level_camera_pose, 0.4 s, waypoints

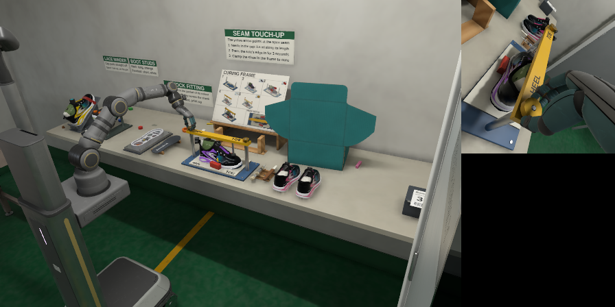R -264 736 1641, 0 100 1, 71 1 -70, 27, tips 14 23 105, 20 63 105, 3 62 105. Base. Camera 922, -3 48 87, 100 7 0
R434684660500600501571501430027t500500500i500500500m500500500 B500500500

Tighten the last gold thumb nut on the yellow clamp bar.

R434680660499600500572501430048t499484499i499512500m500512500
